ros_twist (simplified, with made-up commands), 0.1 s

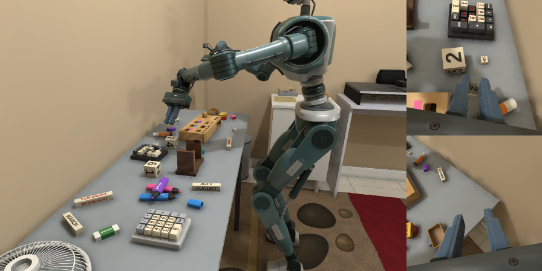R 535 -265 209, 43 63 -64, 82 -57 0, 29. L 536 302 88, 17 60 -78, 96 -29 -1, 15. Base. Camera 163 1322 426, 21 -91 -35, -98 -22 0

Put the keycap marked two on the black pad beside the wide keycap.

right_twist: {linear: {x: 0.000, y: 0.000, z: 0.000}, angular: {x: 0.00, y: 0.00, z: 0.00}}
right_gripper: {position: 0.029}
left_twist: {linear: {x: -0.001, y: 0.233, z: 0.009}, angular: {x: -0.03, y: 0.01, z: 0.41}}
left_gripper: {position: 0.010}
cmd_vel: {linear: {x: 0.000, y: 0.000}, angular: {z: 0.00}}
